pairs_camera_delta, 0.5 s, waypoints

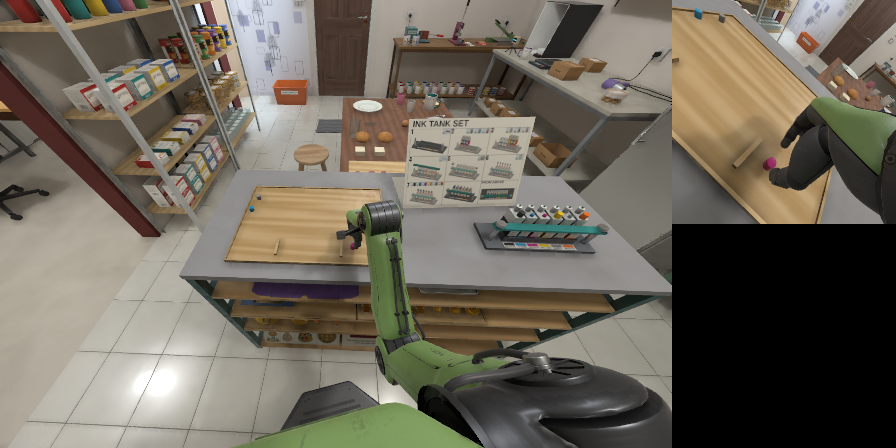R 53 44 666, 0 67 75, -21 -73 65, 19, tips 15 23 124, 16 71 125, 6 44 74, -10 40 66. Base. Camera 584, 0 -66 -75

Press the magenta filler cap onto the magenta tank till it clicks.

position x=-1 y=+11 z=+16 rotation rx=+0.0 ry=+0.1 rz=+0.0 grip=-8 thumb thumb_x=+0 thumb_y=+8 thumb_z=+0 index index_x=+0 index_y=-7 index_z=+0 middle middle_x=+0 middle_y=-1 middle_z=+0 ring ring_x=+0 ring_y=+0 ring_z=-1 | base forward=+0 left=+0 turn_left=+0.0
